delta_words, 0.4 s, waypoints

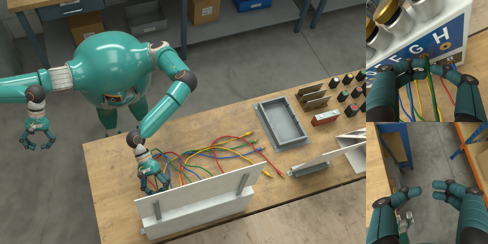R -571 1290 616, -13 81 -57, -98 -18 -4, 18, tips 0 -18 129, 12 17 131, -12 17 130. L -85 1322 437, 37 60 -71, -87 49 -4, 5, tips 0 14 130, 12 -10 131, -12 -7 125. Base. Camera 2390, 0 87 50, 100 0 0

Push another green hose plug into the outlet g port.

R right 1 down 2 near 4 tipaway 0 open 1t500500501i500500500m500500500 L right 5 down 1 near 12 tipleft 1 close 5t500488494i500508496m500502502 B500500500
